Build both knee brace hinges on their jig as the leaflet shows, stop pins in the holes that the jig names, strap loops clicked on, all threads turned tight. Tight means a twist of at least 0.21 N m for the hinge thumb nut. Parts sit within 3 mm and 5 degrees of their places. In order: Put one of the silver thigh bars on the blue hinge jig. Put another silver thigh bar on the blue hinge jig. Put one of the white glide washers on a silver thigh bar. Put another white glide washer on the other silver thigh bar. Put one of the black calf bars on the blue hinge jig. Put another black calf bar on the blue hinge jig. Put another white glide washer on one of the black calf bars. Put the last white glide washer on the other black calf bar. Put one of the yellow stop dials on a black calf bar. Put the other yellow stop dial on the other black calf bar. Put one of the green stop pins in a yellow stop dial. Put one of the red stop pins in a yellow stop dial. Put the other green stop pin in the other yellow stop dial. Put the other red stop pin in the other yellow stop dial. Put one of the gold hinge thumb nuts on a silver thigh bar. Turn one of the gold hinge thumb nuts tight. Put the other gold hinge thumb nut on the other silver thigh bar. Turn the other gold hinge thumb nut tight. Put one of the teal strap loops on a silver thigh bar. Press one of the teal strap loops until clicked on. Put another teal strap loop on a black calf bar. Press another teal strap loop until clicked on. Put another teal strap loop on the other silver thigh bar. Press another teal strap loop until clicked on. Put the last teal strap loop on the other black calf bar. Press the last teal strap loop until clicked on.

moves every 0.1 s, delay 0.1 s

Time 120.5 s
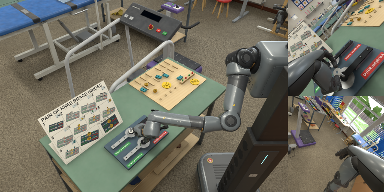C544 R706666575500600500534500594096t517487622i529606623m506607625r482607621e780634518 L498764440499600502555502416012t517474608i525437609m506455563r486458556e597702416

L499503500
L500504501
L500505501
L500505500
L500505500
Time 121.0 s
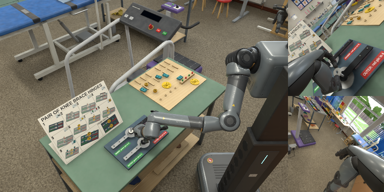C544 R706666575500600500534500594096t517487622i529606623m506607625r482607621e780634518 L498766441500600502555502416012t517474608i525437609m506455563r486458556e596702416

L500506500
L500506500
L500505500
L500505500
L500505500
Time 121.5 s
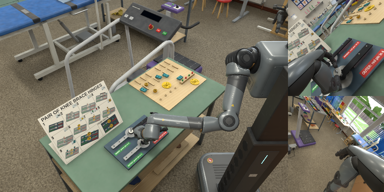C544 R706667575500600500534500594096t517487622i529606623m506607625r482607621e780634518 L498769441500600502555502416012t517474608i525437609m506455563r486458556e596703417

L500505500
L500506500
L500506500
L500505500
L501505500
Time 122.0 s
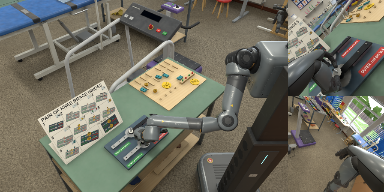C544 R706667575500600500534500594096t517487622i529606623m506607625r482607621e780634518 L498772441499600502555502416012t517474608i525437609m506455563r486458556e595704418

L501506500
L500505500
L500502500
hold
L500500500
hold
